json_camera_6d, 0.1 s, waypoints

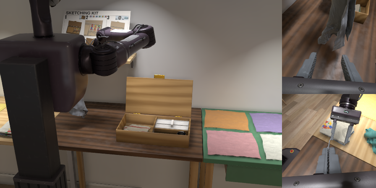R -369 -126 1634, -73 68 5, -36 -46 81, 2. L -499 0 1696, 79 54 28, 9 36 -93, 50. Base. Camera 814, -1 -93 -36
{"right": {"position": [-0.369, -0.126, 1.634], "rotation": [-0.572, -0.579, -0.581, -0.365, -0.455, 0.812], "gripper": 0.002}, "left": {"position": [-0.499, 0.000, 1.696], "rotation": [0.606, -0.759, -0.237, 0.087, 0.360, -0.929], "gripper": 0.050}, "base": [0.000, 0.000, 0.000]}

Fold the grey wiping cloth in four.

{"right": {"position": [-0.368, -0.125, 1.630], "rotation": [-0.528, -0.548, -0.649, -0.487, -0.431, 0.760], "gripper": 0.001}, "left": {"position": [-0.500, 0.000, 1.696], "rotation": [0.604, -0.764, -0.229, 0.100, 0.358, -0.928], "gripper": 0.050}, "base": [0.000, 0.000, 0.000]}
